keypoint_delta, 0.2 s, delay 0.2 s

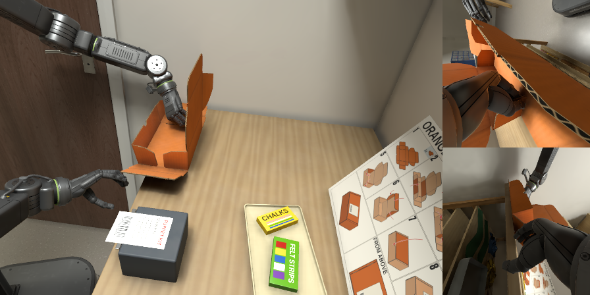R -226 595 563, 77 64 4, 30 -42 86, 49, tips 13 8 105, 18 70 105, 3 70 105, -11 71 102, -23 73 92. L -77 574 877, 65 75 11, 5 -19 98, 0, tips 14 -31 104, 18 -41 105, 4 -40 103, -10 -38 101, -23 -40 92. Base. Camera 1442, 4 60 80, 100 -7 0

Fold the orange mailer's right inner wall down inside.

R504500502499503496502499503t500500500i500500500m500500500r500500500 L500507501499502500498502500t503468482i497518490m501506497r500501499l500500500 B500500500
